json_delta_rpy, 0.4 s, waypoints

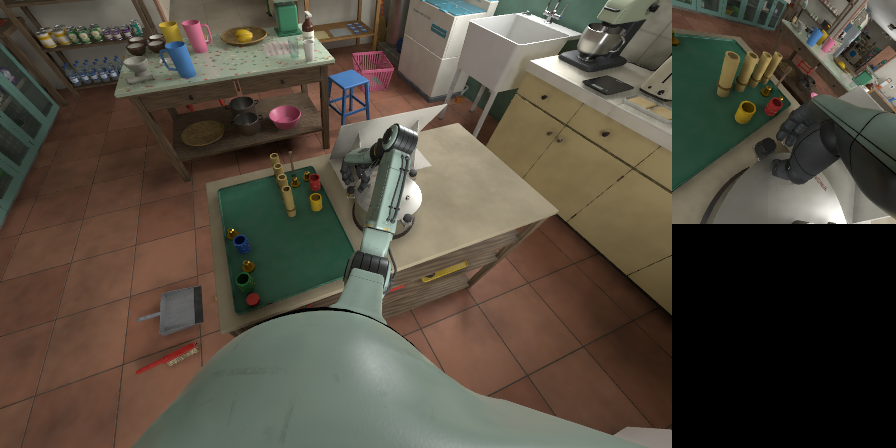R 706 -178 922, 0 1 -100, 86 51 0, 34, tips 19 29 148, 30 82 150, 8 83 150, -13 48 79. Base. Head -9 54. Camera 102 -13 1544, 58 -10 -81, -16 -99 0

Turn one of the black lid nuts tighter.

{"arm": {"position": {"x": -17.3, "y": 41.6, "z": -0.3}, "rotation": {"roll": -0.2, "pitch": -0.2, "yaw": 0.0}, "grip": 0.29, "thumb": {"thumb_x": -0.1, "thumb_y": -0.3, "thumb_z": -0.1}, "middle": {"middle_x": 0.0, "middle_y": 0.1, "middle_z": 0.0}, "ring": {"ring_x": 0.0, "ring_y": 0.5, "ring_z": -0.2}}, "head": {"pan": 0.1, "tilt": 0.0}}
